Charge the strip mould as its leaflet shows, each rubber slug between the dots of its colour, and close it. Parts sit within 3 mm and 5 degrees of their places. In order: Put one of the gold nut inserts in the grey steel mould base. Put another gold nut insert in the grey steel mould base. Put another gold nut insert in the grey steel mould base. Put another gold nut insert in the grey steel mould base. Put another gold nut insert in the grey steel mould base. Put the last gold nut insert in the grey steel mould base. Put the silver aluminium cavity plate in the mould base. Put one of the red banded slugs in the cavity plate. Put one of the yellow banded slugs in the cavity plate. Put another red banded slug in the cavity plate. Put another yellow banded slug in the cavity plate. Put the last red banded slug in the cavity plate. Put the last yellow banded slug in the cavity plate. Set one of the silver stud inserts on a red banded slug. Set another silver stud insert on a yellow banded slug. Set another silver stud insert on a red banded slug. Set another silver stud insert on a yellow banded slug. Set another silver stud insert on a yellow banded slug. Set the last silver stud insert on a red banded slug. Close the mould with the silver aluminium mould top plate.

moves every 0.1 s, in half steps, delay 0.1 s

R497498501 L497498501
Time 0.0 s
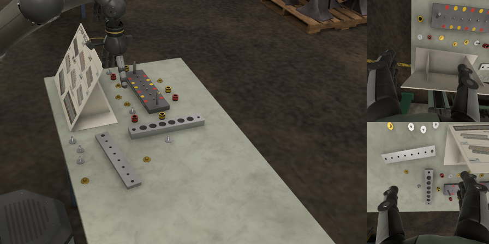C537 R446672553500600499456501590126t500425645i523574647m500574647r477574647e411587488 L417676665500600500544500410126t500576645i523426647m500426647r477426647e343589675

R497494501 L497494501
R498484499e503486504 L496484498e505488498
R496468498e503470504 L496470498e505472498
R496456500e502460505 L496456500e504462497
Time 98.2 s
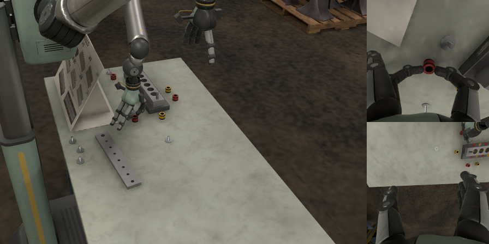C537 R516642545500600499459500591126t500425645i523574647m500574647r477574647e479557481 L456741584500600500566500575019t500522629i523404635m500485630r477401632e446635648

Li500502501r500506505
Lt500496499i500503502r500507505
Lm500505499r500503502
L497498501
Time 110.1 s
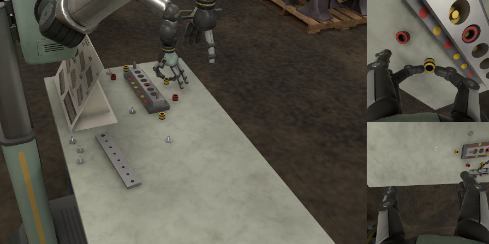C537 R516642545500600499459500591126t500425645i523574647m500574647r477574647e479557481 L486729644500600500406500534018t500522629i523421645m500486631r477415642e429630677

L433464523500464500500r500505502e461462543
L429478519499462502500e460474537
L427484518499462502500r500504502e453486536
L431488515499464502500e450496535
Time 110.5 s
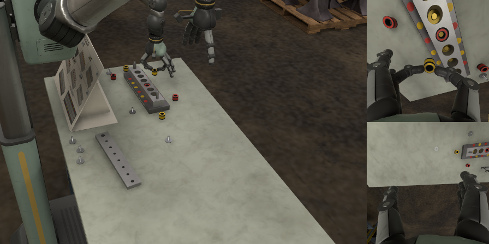C537 R516642545500600499459501591126t500425645i523574647m500574647r477574647e479557481 L472722649500600500400500507018t500522629i523422645m500486631r477420644e419622688

L433492514499466502500e453500529
L446500512500472500500
L462512507500482500500
L478520504500490500500
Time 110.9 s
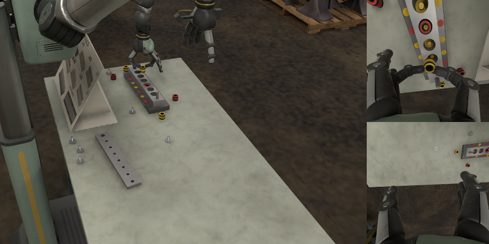C537 R515642545500600499459501591126t500425645i523574647m500574647r477574647e479557481 L459721652500600500401500484018t500522629i523422645m500486631r477422645e408621695

L490522502
L498516499
hold
hold
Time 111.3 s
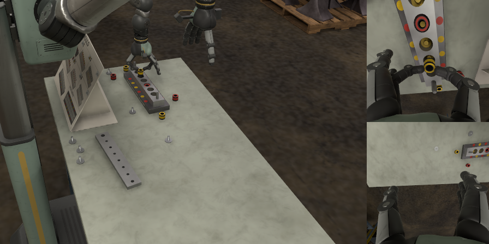C537 R516642545500600499459501591126t500425645i523574647m500574647r477574647e479557481 L457725652500600500402500481018t500522629i523422645m500486631r477422645e407624695

hold
hold
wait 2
L499500497
hold
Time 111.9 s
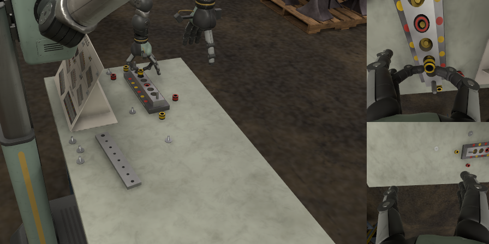C537 R516642545500600499459501591126t500425645i523574647m500574647r477574647e479557481 L457725652500600500402500481018t500522629i523422645m500486631r477422645e407624695

hold
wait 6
L497504501
L498512504
L498518504
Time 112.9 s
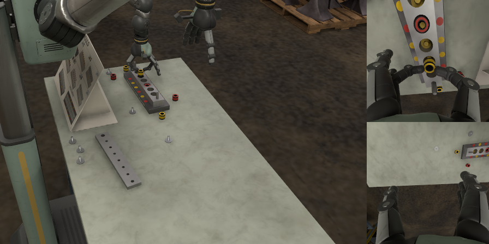C537 R516642545500600499459501591126t500425645i523574647m500574647r477574647e479557481 L457726652500600500402500481018t500522629i523422645m500486631r477422645e407624695

L497520501
L498522499
L498522499
L498512499
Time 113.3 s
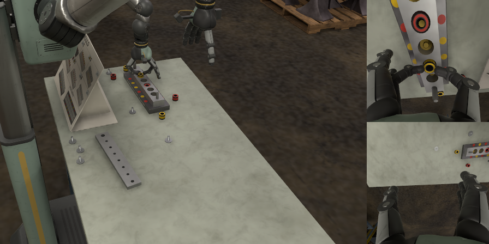C537 R516642545500600499459501591126t500425645i523574647m500574647r477574647e479557481 L457731652500600500402500481018t500522629i523422645m500486631r477422645e407627694

L498502499
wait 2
Lt500498499m500504498
L498496499t500499500m500501500
Lt500501500m500499500
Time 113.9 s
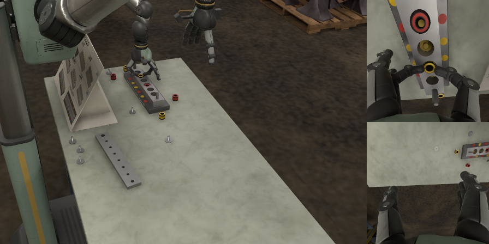C537 R516642545500600499459501591126t500425645i523574647m500574647r477574647e479557481 L457732652500600500402500481018t500522629i523422645m500486631r477422645e407628694

hold
Lt500502500m500498500
L498496499t500503500i500492496m500495500r500492496
L496480500t500506500i500485491m500491500r500486492
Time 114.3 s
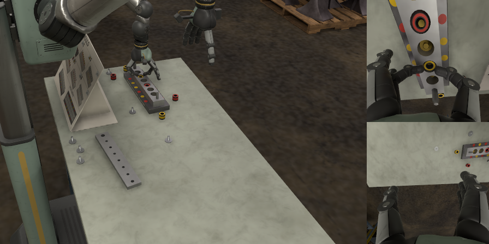C537 R516642545500600499459501591126t500425645i523574647m500574647r477574647e479557481 L457732652500600500402500481020t500523629i523422645m500485631r477422645e407628694

L493466501500506500500t500507500i500484490m500490499r500486492
L486466504500516500500t500505500i500484490r500487491
L478478504500526500500t500501500i500489492r500489491e488480510
L472488506500534500500i500493495r500491493
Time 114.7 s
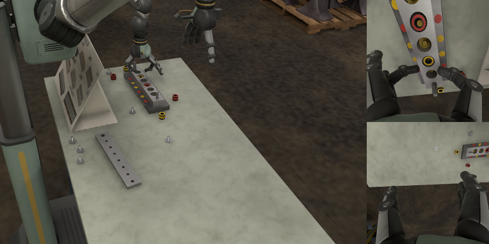C537 R516642545500600499459501591126t500425645i523574647m500574647r477574647e479557481 L456727653500600500401500487036t500529629i523405635m500475631r477407637e405625696

L472494506500536500500i500496497
L472498506500536500500
L474500507500534500500
L474502507500534500500
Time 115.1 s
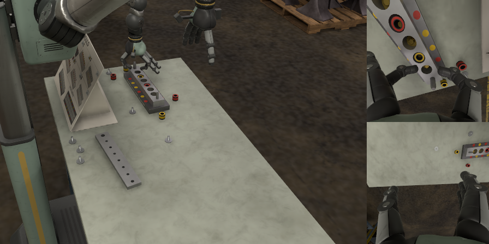C537 R516642545500600499459501591126t500425645i523574647m500574647r477574647e479557481 L450725654500600500401500513037t500528629i523398629m500474630r477397629e401622698

L473502508500536500500
L471502507500536500500
L473502508500534500500
L473502508500536500500e486490506
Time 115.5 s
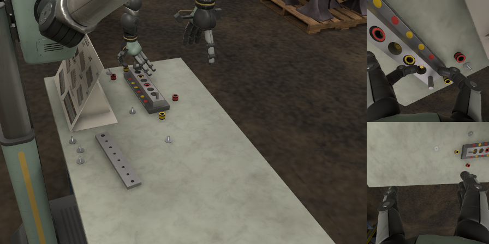C537 R516642545500600499459501591126t500425645i523574647m500574647r477574647e479557481 L445726655500600500407500536037t500528629i523397629m500474630r477398629e396622700

L472504510502536501500
L472504510502534501500
L473502508500534500500
L473502508500536500500
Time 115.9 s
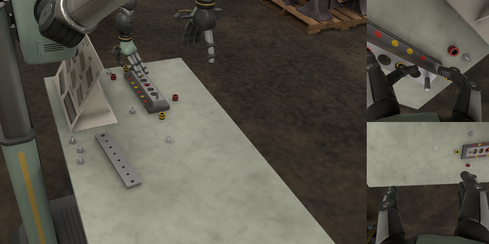C537 R516642545500600499459501591126t500425645i523574647m500574647r477574647e479557481 L439727658500600500422500562037t500528629i523397629m500474630r477398629e392620702

L472504510500536500500
L474504511500534500500
L474504511500534500500
L472502510500536500500
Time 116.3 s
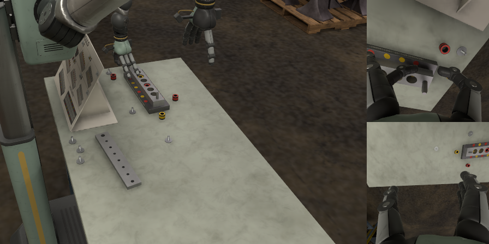C537 R516642545500600499459501591126t500425645i523574647m500574647r477574647e479557481 L434728660500600500439500579037t500528629i523397629m500474630r477398629e386620703

L472502510500536500500
L475504509500534500500
L472504510500534500500
L472504510500534500500e478492504
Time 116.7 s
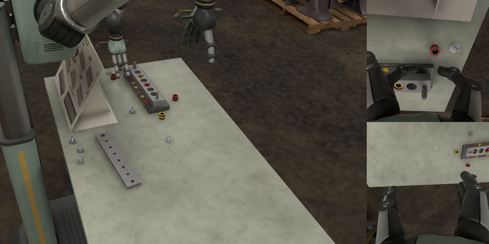C537 R516642545500600499459501591126t500425645i523574647m500574647r477574647e479557481 L429729662500600500462500593037t500528629i523397629m500474630r477398629e380620704

L475504509500534500500
L480502508500528500500
L484504505500522500500
L492508502500516500500
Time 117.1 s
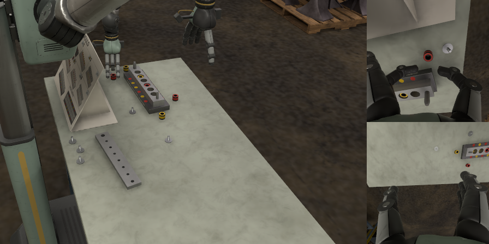C537 R515642545500600499459501591126t500425645i523574647m500574647r477574647e479557481 L423730665500600500489500599037t500528629i523397629m500474630r477398629e375619705

L496510503500510500500
L502510501
L503510499
L501506498
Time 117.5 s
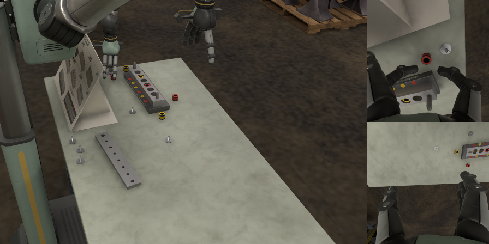C537 R516642545500600499459501591126t500425645i523574647m500574647r477574647e479557481 L422732666500600500498500600037t500528629i523397629m500474630r477398629e374619705

hold
hold
L499522493
L498544490503500499500
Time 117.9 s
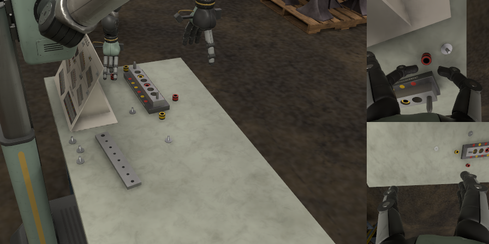C537 R516642545500600499459501591126t500425645i523574647m500574647r477574647e479557481 L422733666500600500498500600037t500528629i523397629m500474630r477398629e375620705

L498540492
L497524496
L498510499
L498502499
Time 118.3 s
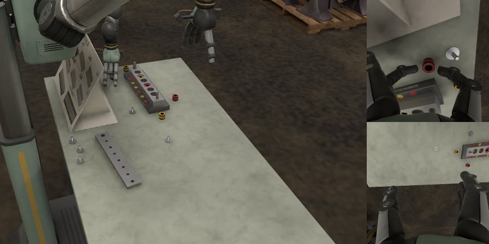C537 R516642545500600499459501591126t500425645i523574647m500574647r477574647e479557481 L422741664500600501498499600037t500528629i523397629m500474630r477398629e378624704

hold
hold
hold
hold
Lt500496500m500503500
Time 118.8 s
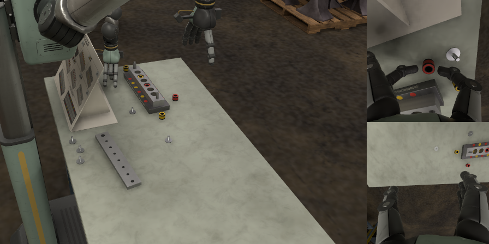C537 R516642545500600499459501591126t500425645i523574647m500574647r477574647e479557481 L422742664500600501498499600037t500528629i523397629m500474630r477398629e378624704

Lt500495500m500505500
hold
Lt500497500m500505500
Lt500497500m500505500
Lm500505500
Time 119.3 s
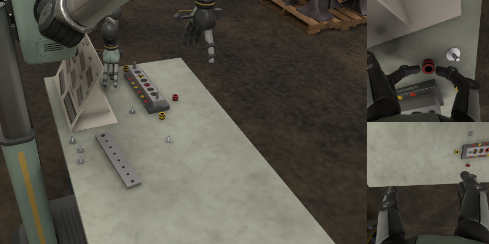C537 R515642545500600499459501591126t500425645i523574647m500574647r477574647e479557481 L422741664500600501498499600028t500524629i523397629m500479630r477398629e378624704

Lt500497499m500505500
Lt500496499m500505500
Lt500500499m500501500
Lt500499499i500501501m500503498r500501501
Lt500498498i500504504m500505497r500504504
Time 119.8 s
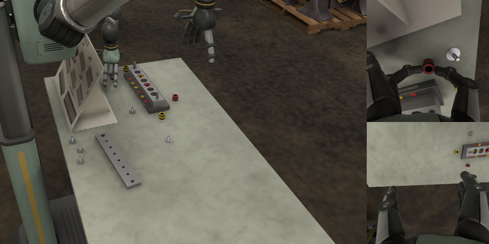C537 R516642545500600499459501591126t500425645i523574647m500574647r477574647e479557481 L422741664500600501498499600021t500521629i523397629m500483631r477398629e378624704

Lt500496498i500506505m500506497r500506505
Li500507505m500505498r500506505
Lt500497499i500506504r500506504
Li500507505r500505504
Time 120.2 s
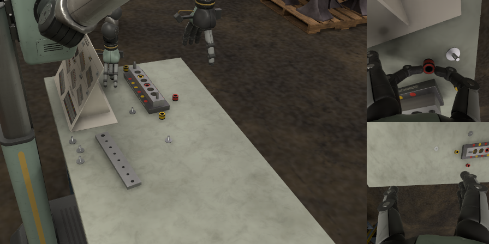C537 R516642545500600499459501591126t500425645i523574647m500574647r477574647e479557481 L422741664500600501498499600020t500521629i523402633m500484630r477402633e378624704

Li500507504r500505503
Li500507504r500504503
L498494499
L498486499i500502502m500505498r500503501
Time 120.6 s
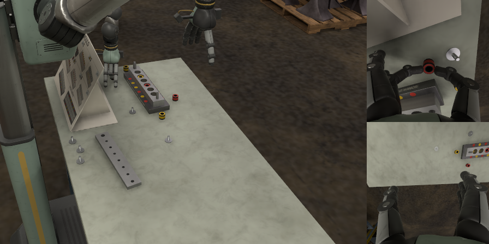C537 R516642545500600499459501591126t500425645i523574647m500574647r477574647e479557481 L422741664500600501498499600020t500521629i523412640m500484630r477409639e378624704

L502470496500502500500t500496499i500502502m500506498r500501500
L506452494500506500500i500504502r500503501
L514444491500514500500t500495498i500504502r500507504e510472503
L528442485500524500500i500504502m500506497e526468502
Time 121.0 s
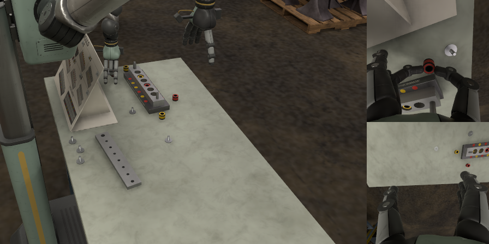C537 R516642545500600499459501591126t500425645i523574647m500574647r477574647e479557481 L423735664500600501500499600019t500521629i523415642m500485630r477412640e377622704

L539450482500532500500i500504502r500507504
L541464479500534500500
L542474481500534500500
L542476484500534500500
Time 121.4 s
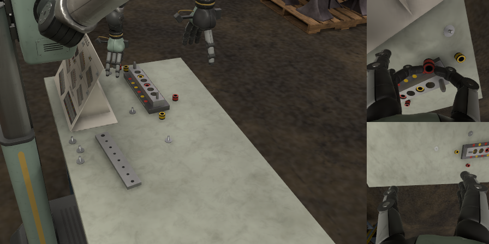C537 R516642545500600499459501591126t500425645i523574647m500574647r477574647e479557481 L430725661501600500521500598019t500521629i523420644m500485630r477420644e383617704

L539480487500534500500i500502501r500501500
L540484489500534500500
L540488497500534500500
L541490504500536500500
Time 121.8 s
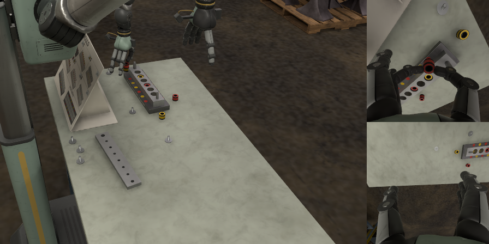C537 R516642545500600499459501591126t500425645i523574647m500574647r477574647e479557481 L440721658501600500546500589019t500521629i523422645m500485630r477422645e392615702

L538494509500532500500
L534500513500528500500
L525508513501524498500
L516516508501516498500e521504491
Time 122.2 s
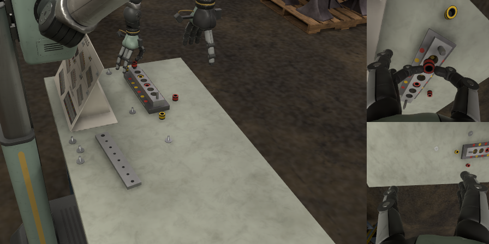C537 R516642545500600499459501591126t500425645i523574647m500574647r477574647e479557481 L448720659500600500565500576019t500521629i523422645m500485630r477422645e398614700

L509522505500508500500e517504493
L502520501
L498514499501500498500
hold
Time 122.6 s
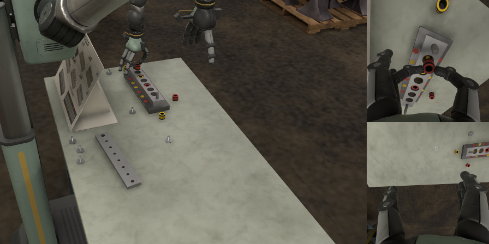C537 R516642545500600499459501591126t500425645i523574647m500574647r477574647e479557481 L451724661500600500572500569019t500521629i523422645m500485630r477422645e401615699

hold
hold
hold
hold
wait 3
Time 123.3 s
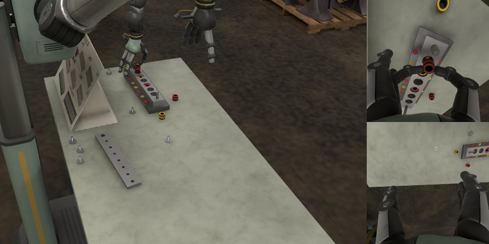C537 R516642545500600499459501591126t500425645i523574647m500574647r477574647e479557481 L451725661501600500572499569019t500521629i523422645m500485630r477422645e401615699

L499506497
L498514495
L497520496
L498522499
L498524499
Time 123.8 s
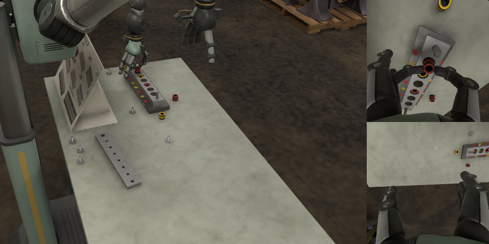C537 R516642545500600499459501591126t500425645i523574647m500574647r477574647e479557481 L451727661501600500572499569019t500521629i523422645m500485630r477422645e401617699

L498522499
hold
L498502499
hold
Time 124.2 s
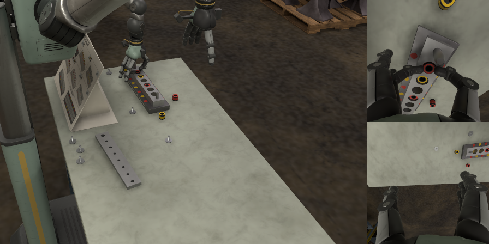C537 R516642545500600499459501591126t500425645i523574647m500574647r477574647e479557481 L451733661501600500572499569019t500521629i523422645m500485630r477422645e402619698

hold
Lt500497499m500505498r500501500
L498496499t500499499m500502499r500501500
Lt500501500m500499500r500499500
Lr500499500
Lt500501500m500498500
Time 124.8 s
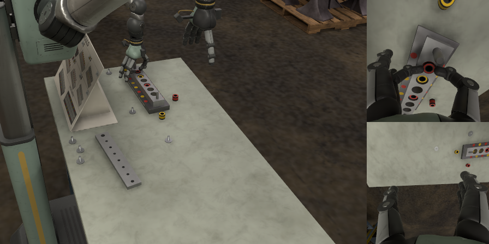C537 R516642545500600499459501591126t500425645i523574647m500574647r477574647e479557481 L451732661501600500572499569019t500521629i523422645m500485630r477423645e402619698

L498496499t500503500i500491495m500495500r500491495
L497478501t500506500i500486492m500492500r500486492
L494460508500498500500t500507500i500481488m500491500r500486492
L478460533499488502500t500504500i500485490m500494500r500487492
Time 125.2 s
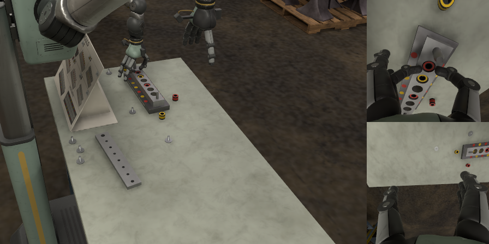C537 R516642545500600499459501591126t500425645i523574647m500574647r477574647e479557481 L451730661501600500572499569026t500524629i523415642m500480630r477414641e402618698

L459472564499478502500i500490493r500489492
L446496580500474500500i500494495
L440516584500474500500r500496496e427496518
L446524571500476500500r500498498
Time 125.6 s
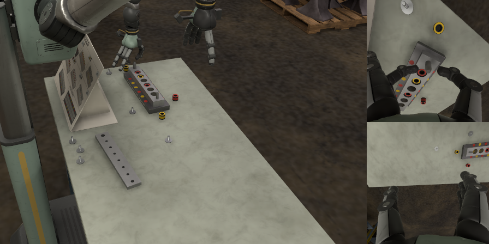C537 R516642545500600499459500591126t500425645i523574647m500574647r477574647e479557481 L444725673500600500562500579036t500528629i523399630m500474631r477400631e388615703

L460520554500482500500i500497497r500498498
L473520533500488500500r500497498
L488518518500492500500r500496496
L497516505r500498498
